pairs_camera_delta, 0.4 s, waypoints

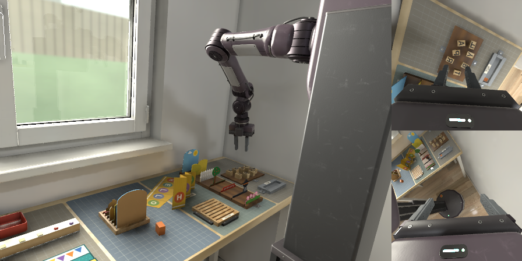R 737 -71 653, -39 69 60, 91 19 37, 110. L 220 83 1241, 6 93 35, 89 11 -44, 38. Base. Camera 486, 9 -97 -23

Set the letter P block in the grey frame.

R: position x=+1 y=+0 z=+2 rotation rx=-0.1 ry=+0.0 rz=+0.1 | L: position x=+13 y=+76 z=+48 rotation rx=-7.4 ry=-10.9 rz=+5.1 | base forward=+0 left=+0 turn_left=+0.0
